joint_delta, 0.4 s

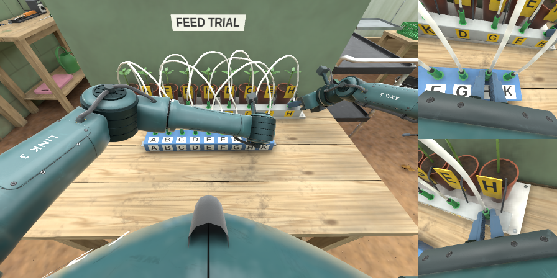R joints 86 50 -107 63 -58 29 -34, 669 -335 70, 62 35 -70, 49 -87 1, 12. L joints 82 -7 -104 78 -142 70 92, 528 -142 64, 70 -13 -70, -17 -99 2, 12. Torso joints 356. Base. Head 0 48. Camera 102 3 483, 68 0 -74, 0 -100 0

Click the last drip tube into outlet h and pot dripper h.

R483481496466506530488489 L485491495467525484475488 T497 B500500500 E500499
